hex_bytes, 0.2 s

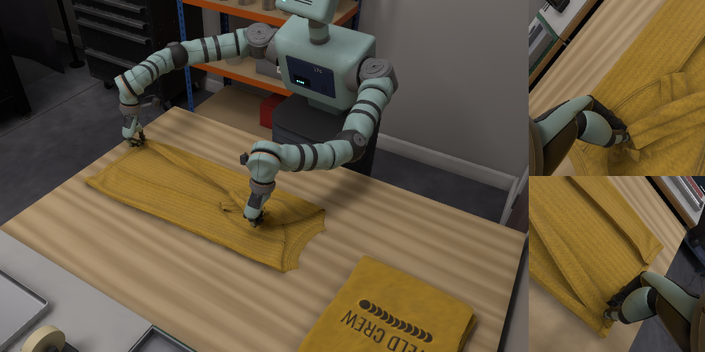R -397 899 1231, 22 90 37, -46 43 -77, 0, tips 13 30 106, 17 42 105, 6 43 106. L -10 894 880, 23 90 37, 46 -44 77, 0, tips 13 -31 105, 18 -42 105, 6 -41 105. Base. Camera 923, 0 65 76, 100 -1 0

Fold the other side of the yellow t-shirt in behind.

8008047EC800800800FFF7DC6938A681A92D8738048E48447FD7F57EB800800800FFF7DC9698A08146D58737F872B83B800800800
